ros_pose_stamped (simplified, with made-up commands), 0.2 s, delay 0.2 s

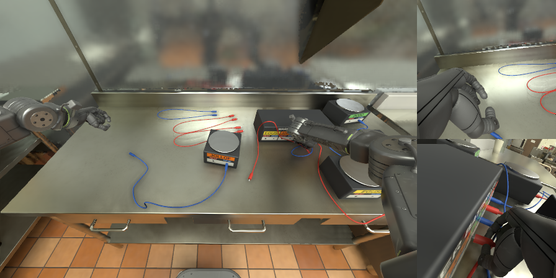R 644 -455 21, 38 -2 -93, -6 -100 0, 0, tips 12 30 89, 15 48 91, 6 37 53, -9 37 47, -18 35 43. L 560 361 209, 20 -50 -84, -94 -34 -2, 8, tips 15 -25 90, 15 -54 91, 5 -36 62, -8 -34 55, -18 -33 50. Base. Head 0 45. Camera 132 0 562, 71 0 -71, 0 -100 0
right_pose: {position: {x: 0.6444, y: -0.4550, z: 0.0215}, orientation: {x: 0.981, y: -0.027, z: 0.192, w: 0.007}}
right_gripper: {position: 0.0004}
right_thumb: {thumb_x: 0.0121, thumb_y: 0.0298, thumb_z: 0.0894}
right_index: {index_x: 0.0155, index_y: 0.0481, index_z: 0.0914}
right_middle: {middle_x: 0.0058, middle_y: 0.0374, middle_z: 0.0528}
right_ring: {ring_x: -0.0086, ring_y: 0.0365, ring_z: 0.0468}
right_little: {little_x: -0.0182, little_y: 0.0349, little_z: 0.0428}
left_pose: {position: {x: 0.5605, y: 0.3606, z: 0.2092}, orientation: {x: 0.783, y: -0.554, z: 0.237, w: 0.154}}
left_gripper: {position: 0.0083}
left_thumb: {thumb_x: 0.0148, thumb_y: -0.0245, thumb_z: 0.0904}
left_index: {index_x: 0.0149, index_y: -0.0544, index_z: 0.0913}
left_middle: {middle_x: 0.0055, middle_y: -0.0364, middle_z: 0.0623}
left_ring: {ring_x: -0.0080, ring_y: -0.0336, ring_z: 0.0554}
left_little: {little_x: -0.0176, little_y: -0.0330, little_z: 0.0502}
base: {forward: 0.0000, left: 0.0000, turn_left: 0.000}
head: {pan: -0.001, tilt: 0.784}

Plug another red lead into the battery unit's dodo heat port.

right_pose: {position: {x: 0.6379, y: -0.4547, z: 0.0216}, orientation: {x: 0.981, y: -0.025, z: 0.191, w: 0.006}}
right_gripper: {position: 0.0053}
right_thumb: {thumb_x: 0.0143, thumb_y: 0.0265, thumb_z: 0.0904}
right_index: {index_x: 0.0144, index_y: 0.0521, index_z: 0.0915}
right_middle: {middle_x: 0.0048, middle_y: 0.0362, middle_z: 0.0623}
right_ring: {ring_x: -0.0086, ring_y: 0.0344, ring_z: 0.0525}
right_little: {little_x: -0.0175, little_y: 0.0328, little_z: 0.0492}
left_pose: {position: {x: 0.5618, y: 0.3609, z: 0.2085}, orientation: {x: 0.783, y: -0.554, z: 0.236, w: 0.155}}
left_gripper: {position: 0.0084}
left_thumb: {thumb_x: 0.0149, thumb_y: -0.0241, thumb_z: 0.0908}
left_index: {index_x: 0.0147, index_y: -0.0546, index_z: 0.0913}
left_middle: {middle_x: 0.0047, middle_y: -0.0365, middle_z: 0.0625}
left_little: {little_x: -0.0174, little_y: -0.0330, little_z: 0.0503}
base: {forward: 0.0002, left: 0.0000, turn_left: 0.001}
head: {pan: -0.003, tilt: 0.785}
